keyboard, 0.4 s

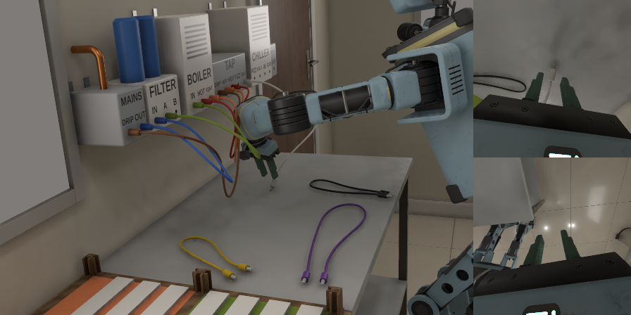R 605 383 2050, -1 100 -1, 28 1 96, 35. L 63 552 1700, 25 93 26, -71 0 70, 35. Base. Camera 613, -2 28 96, 100 7 0

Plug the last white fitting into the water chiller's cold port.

L> d7 f16 w8 k2 q1 j1
